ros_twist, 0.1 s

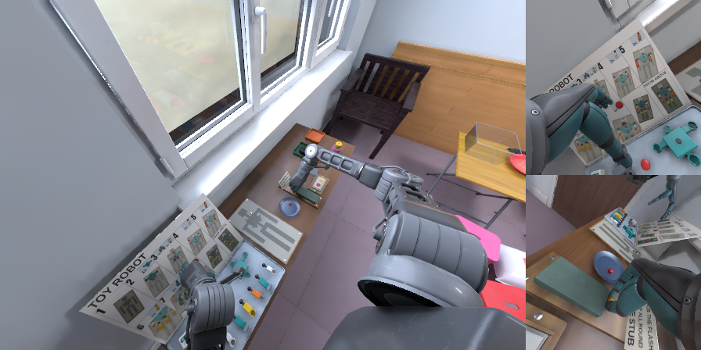R 340 -559 31, 12 0 -99, 5 100 1, 2, tips 13 34 124, 16 57 125, 7 45 62, -10 43 56. L 389 -17 179, 0 0 -100, -100 0 0, 96, tips 15 12 123, 21 -106 124, 4 -106 125, -13 -107 122. Base. Camera 202 -61 812, 34 -49 -80, -82 -57 0

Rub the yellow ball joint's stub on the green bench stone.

right_twist: {linear: {x: 0.000, y: 0.000, z: 0.000}, angular: {x: 0.00, y: 0.00, z: 0.00}}
right_gripper: {position: 0.000}
right_thumb: {thumb_x: 0.000, thumb_y: 0.000, thumb_z: 0.000}
right_index: {index_x: 0.000, index_y: 0.000, index_z: 0.000}
right_middle: {middle_x: 0.000, middle_y: 0.000, middle_z: 0.000}
right_ring: {ring_x: 0.000, ring_y: 0.000, ring_z: 0.000}
left_twist: {linear: {x: 0.000, y: 0.000, z: 0.000}, angular: {x: 0.00, y: 0.00, z: 0.00}}
left_gripper: {position: 0.096}
left_thumb: {thumb_x: 0.000, thumb_y: 0.000, thumb_z: 0.000}
left_index: {index_x: 0.000, index_y: 0.000, index_z: 0.000}
left_middle: {middle_x: 0.000, middle_y: 0.000, middle_z: 0.000}
left_ring: {ring_x: 0.000, ring_y: 0.000, ring_z: 0.000}
cmd_vel: {linear: {x: 0.000, y: 0.000}, angular: {z: 0.00}}
